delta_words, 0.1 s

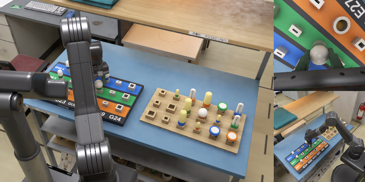R -190 1066 1106, 0 100 0, -91 0 -40, 43. Base. Camera 1997, 1 71 70, 100 -1 0

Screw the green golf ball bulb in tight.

R right 0 cw 1 open 16 B500500500
